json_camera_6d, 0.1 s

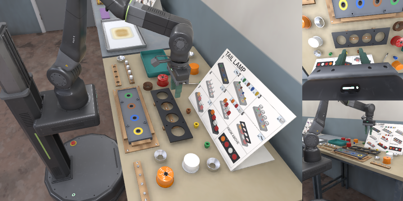R 97 -39 869, -1 72 69, -25 -67 70, 40. Base. Camera 760, 0 -73 -69
{"arm": {"position": [0.097, -0.039, 0.869], "rotation": [-0.967, 0.169, -0.189, -0.254, -0.671, 0.697], "gripper": 0.040}, "base": [0.000, 0.000, 0.000]}

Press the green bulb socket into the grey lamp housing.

{"arm": {"position": [0.128, 0.002, 0.864], "rotation": [-0.969, 0.168, -0.179, -0.245, -0.665, 0.705], "gripper": 0.040}, "base": [0.000, 0.000, 0.000]}
